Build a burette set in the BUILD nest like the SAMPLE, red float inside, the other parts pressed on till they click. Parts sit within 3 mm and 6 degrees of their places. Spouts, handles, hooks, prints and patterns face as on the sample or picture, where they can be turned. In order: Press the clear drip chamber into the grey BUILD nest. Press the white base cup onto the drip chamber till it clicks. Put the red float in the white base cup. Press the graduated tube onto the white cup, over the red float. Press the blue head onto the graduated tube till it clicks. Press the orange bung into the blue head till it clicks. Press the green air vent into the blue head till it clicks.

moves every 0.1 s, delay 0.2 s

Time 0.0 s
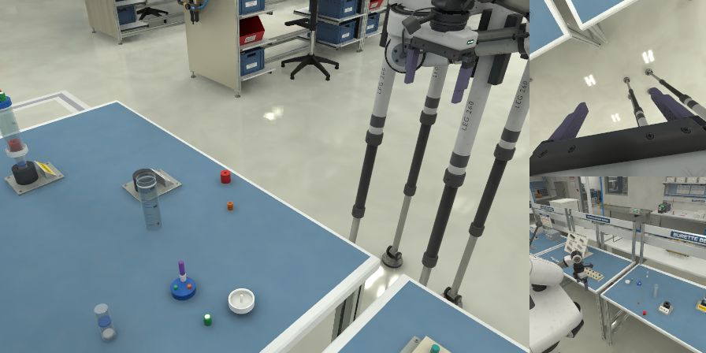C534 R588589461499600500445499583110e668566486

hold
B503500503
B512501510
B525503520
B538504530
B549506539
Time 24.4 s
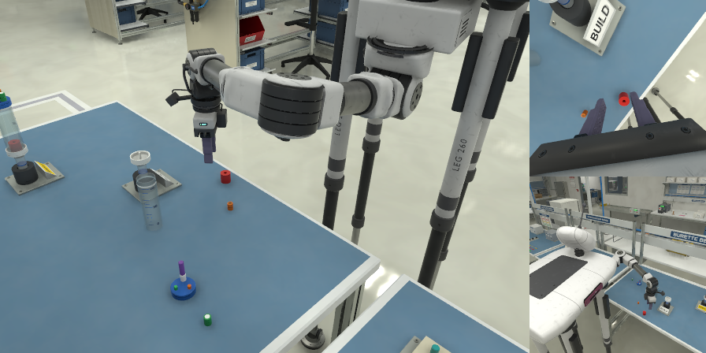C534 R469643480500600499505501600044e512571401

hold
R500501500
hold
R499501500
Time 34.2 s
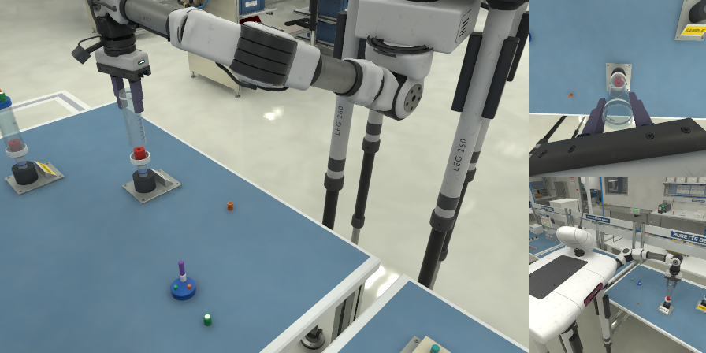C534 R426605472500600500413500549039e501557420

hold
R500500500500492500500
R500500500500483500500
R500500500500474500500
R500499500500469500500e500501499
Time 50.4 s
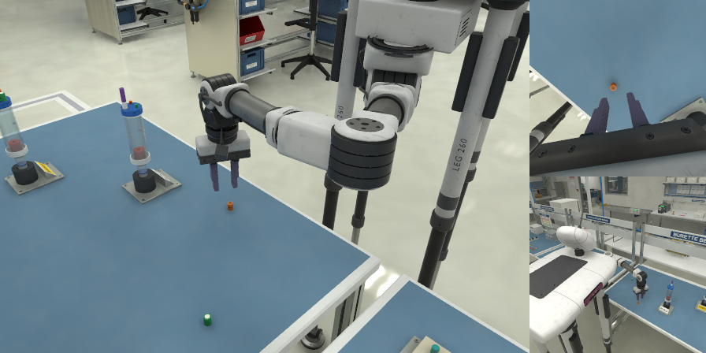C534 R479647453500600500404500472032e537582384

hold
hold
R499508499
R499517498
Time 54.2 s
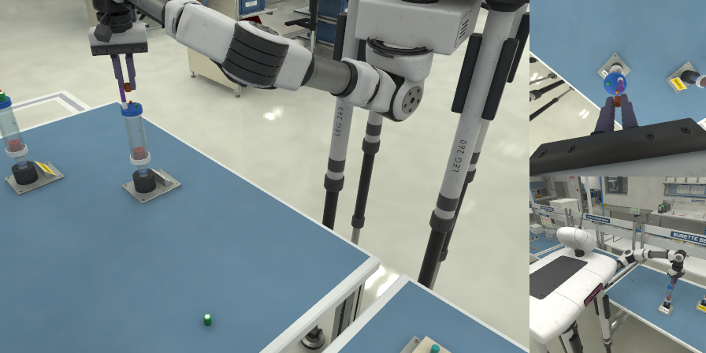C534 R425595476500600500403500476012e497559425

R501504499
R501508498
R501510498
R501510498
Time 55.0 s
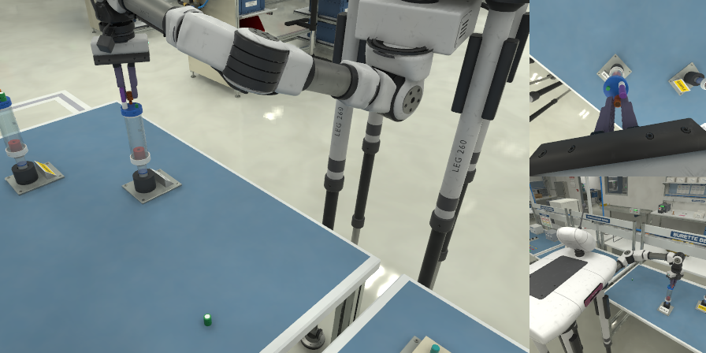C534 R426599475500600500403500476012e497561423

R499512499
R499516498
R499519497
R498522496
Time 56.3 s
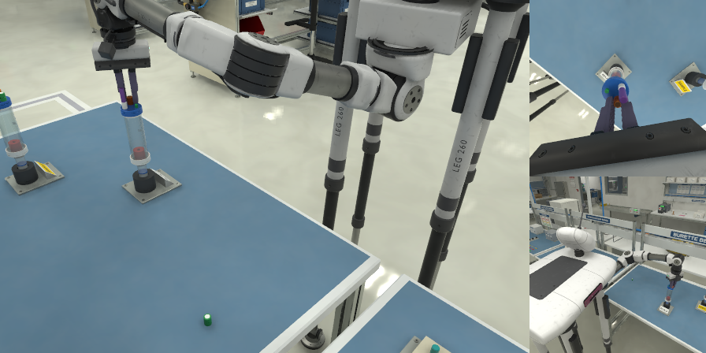C534 R426602475499600500403499476012e497562422

hold
hold
R500499500500501500514
hold
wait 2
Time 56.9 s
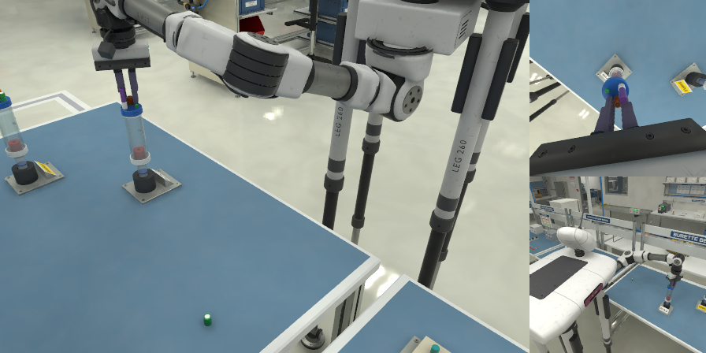C534 R426602475500600500403500477012e497562422

R500501500
hold
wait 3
R500489500
R500476500
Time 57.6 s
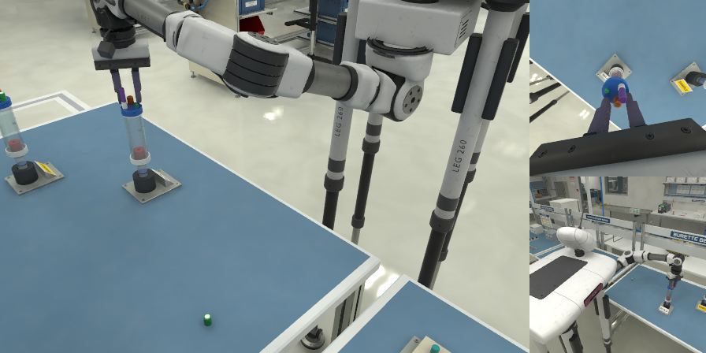C534 R426602475500600500403500477026e497562422

R500461500
R501456497500501500500
R507467486500505500500
R514487471500510500506
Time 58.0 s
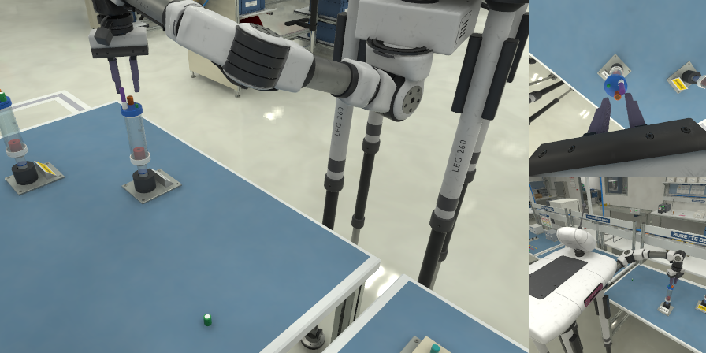C534 R426593475500600500403500477026e498558425

R521508457500515499500
R524523450500517499500
R526531449500518500500
R525534450500518500500
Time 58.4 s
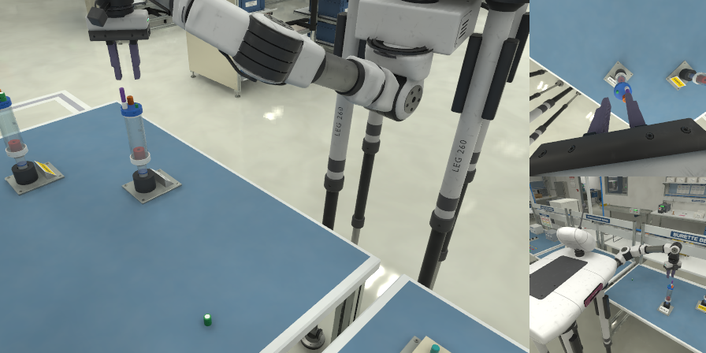C534 R431586464500600500400500490026e504555418

R525534451500518500500
R525535451500518499500e538515465
R525535451500518499500e540512469
R525535451500518499500
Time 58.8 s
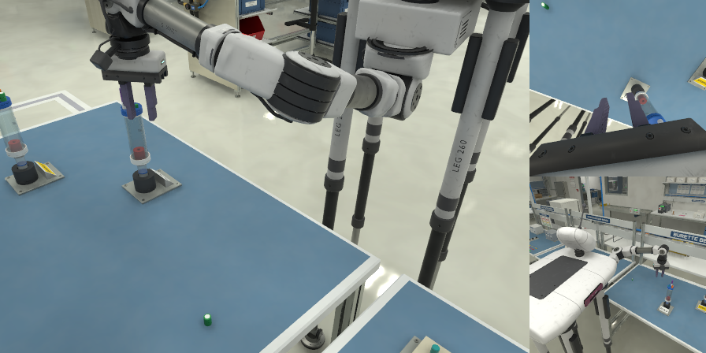C534 R441599443499600500401499516032e517564399

R525535451500518499500
R524535451501518500500
R524534451500517500500
R524534451500517500500
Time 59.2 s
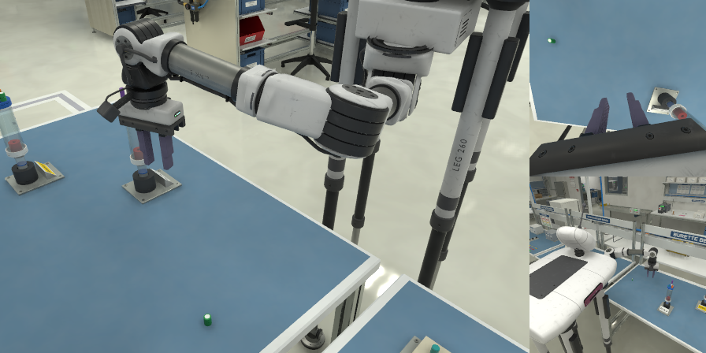C534 R452614423500600500409500541032e534572387

R524535451500518500500
R524535451500518500500
R524535451500518500500
R524534451500518500500
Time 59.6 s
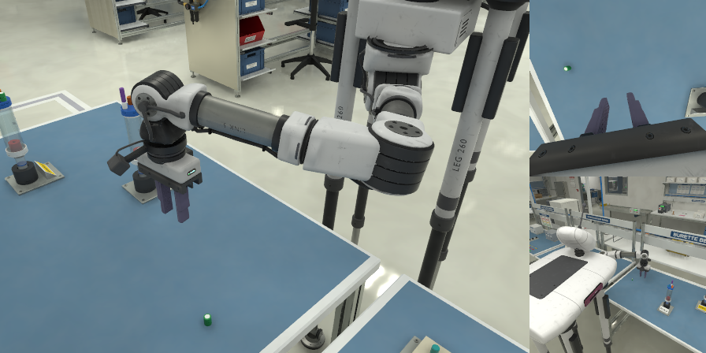C534 R462629402500600500422500563032e549582380

R523533453500517500500
R521530458499516500500
R516523467499513500500
R511515478500508500500
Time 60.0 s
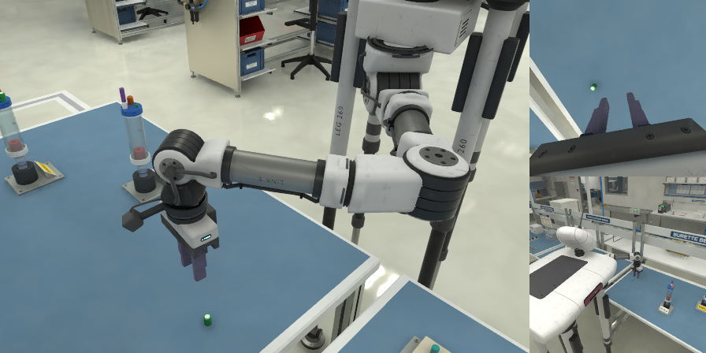C534 R472643382500600501440499580032e562590377

R506508489500504500500
R502503496
hold
hold
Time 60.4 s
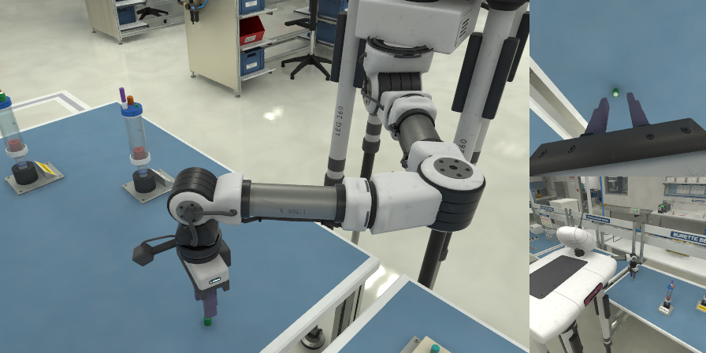C534 R477650371500600501451499587032e568594377

R500508500
R500516499
R500520499
R500518500500500500468
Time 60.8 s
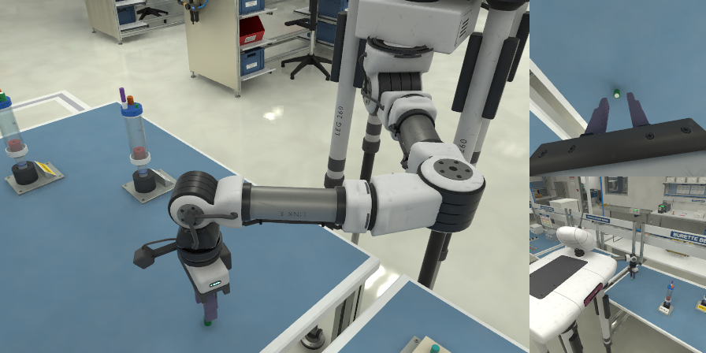C534 R477653371500600500452500588032e568594377

R500512501
R500506500
hold
hold
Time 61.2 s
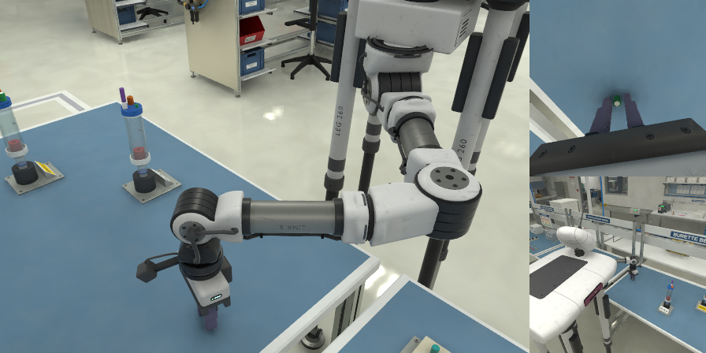C534 R477659371500600500452500588015e568597377

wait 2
R500490501500501500500
R498478504500503500500
R492465517499506500500
R486459531499509499500
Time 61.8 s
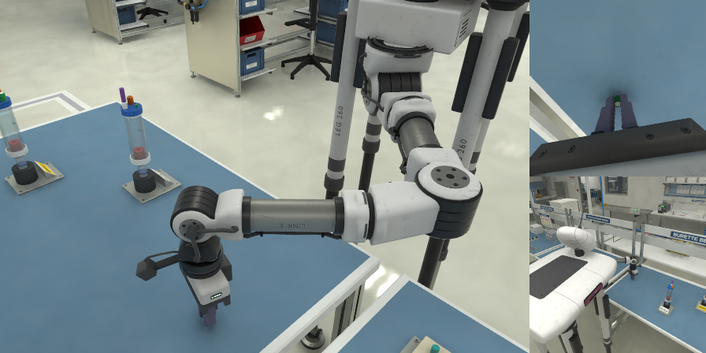C534 R477656371500600500453500588011e568597377

R480459543500511499500e477481502
R478463548501512500500e472485503
R477466551501512500500
R476467551500511500500
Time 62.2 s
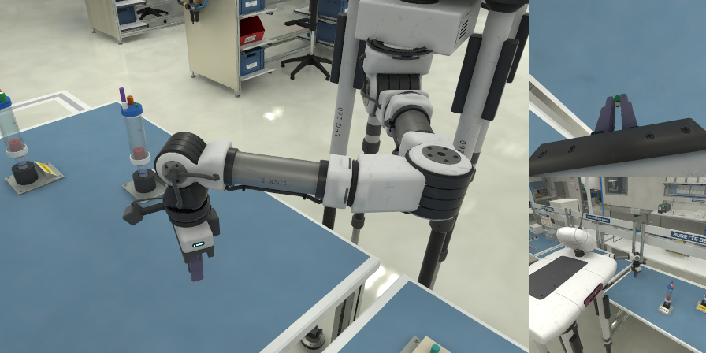C534 R470640385500600500465500594011e562589378

R476470553500511500500
R475470552500512500500
R475470553500512500500
R475470553500512500500
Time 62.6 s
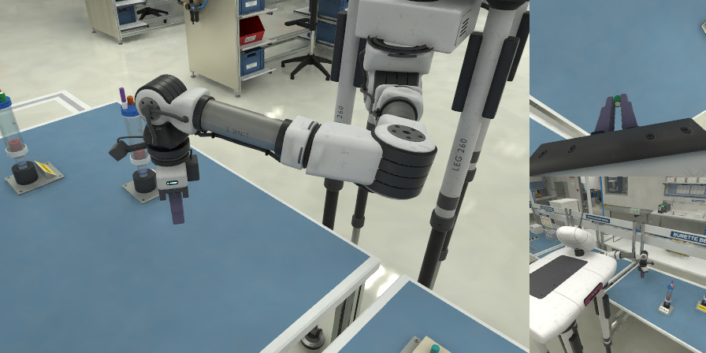C534 R460627407500600500481500598011e548582380

R475470552500512500500
R475470552501512500500
R475470553501511500500
R475470553500511500500
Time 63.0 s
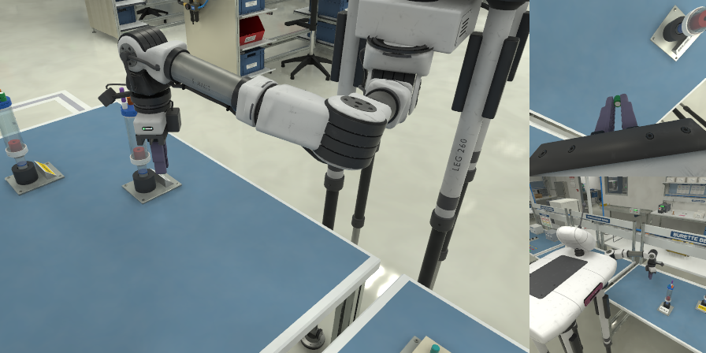C534 R450614429500600500498500600011e531574387

R475470553500512500500
R475471552500512500500
R476475551500511501500
R478479547500510501500
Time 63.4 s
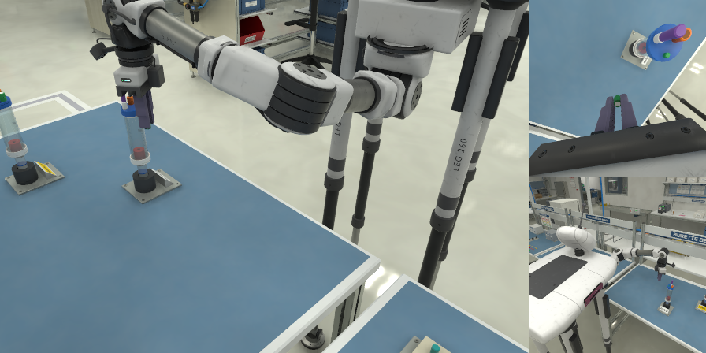C534 R440601451501600500515500599011e514567400

R483489537500508500500
R488497525500505500500
R494502511
R498501503500501501500
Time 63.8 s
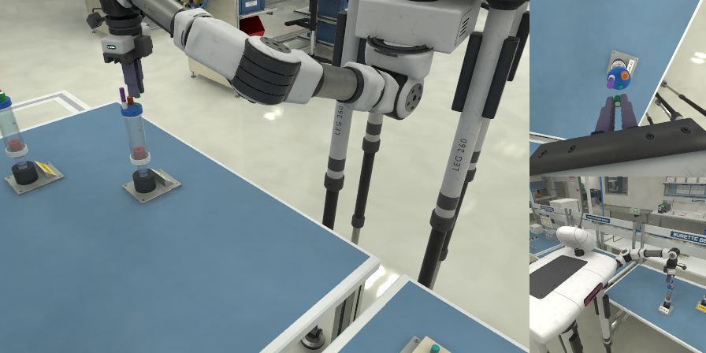C534 R432594469501600500528500596011e502562416

hold
hold
R499508500
R498516500
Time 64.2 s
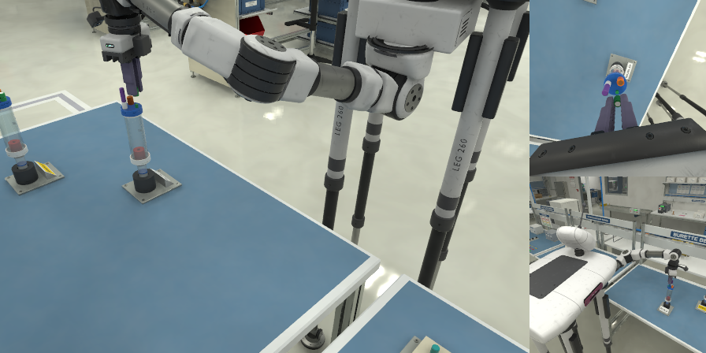C534 R431595471500600500529500596011e500562418

R498516500
R499511500
R500509500
R500509500
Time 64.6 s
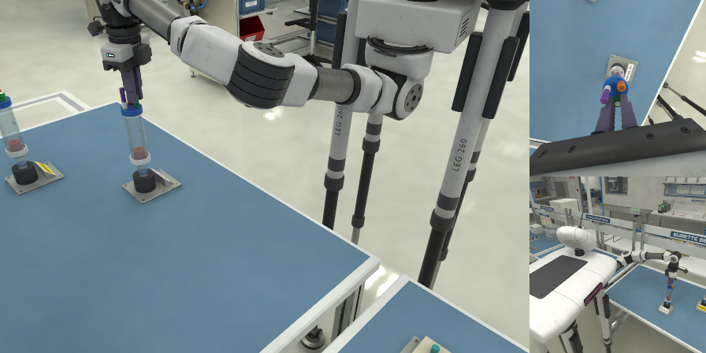C534 R430600471500600500529500596011e499565417

R499508499
R498511499
R497514499
R497517499
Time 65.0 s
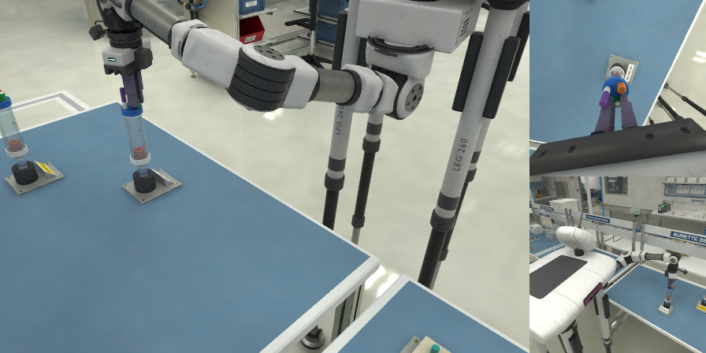C534 R430601471499600500529501596011e499566417

hold
hold
R498510499
R499504500
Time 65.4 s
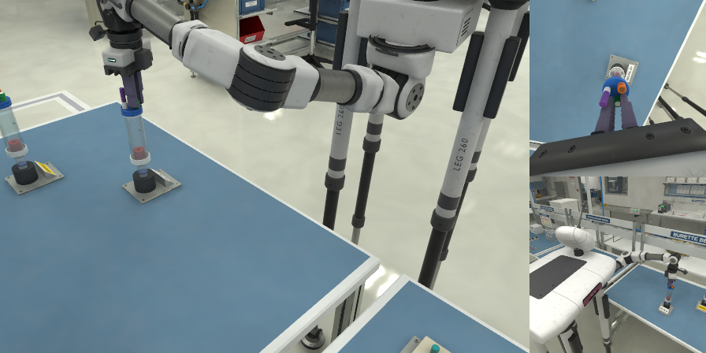C534 R430602471499600500529501596012e499566417

R500501500
R500499500
R500498500
hold
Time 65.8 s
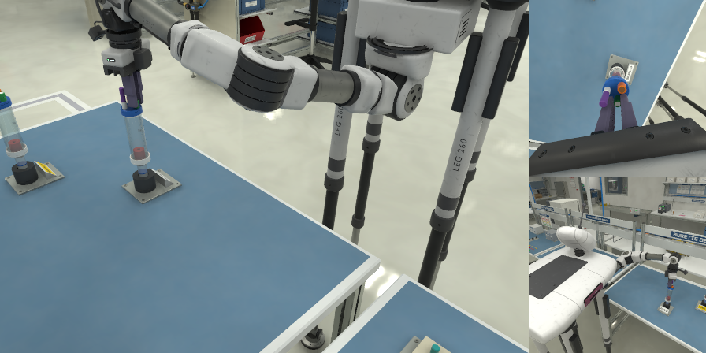C534 R430602471500600500529500596011e499566417

hold
R500499501500500500514
hold
hold
R500500500
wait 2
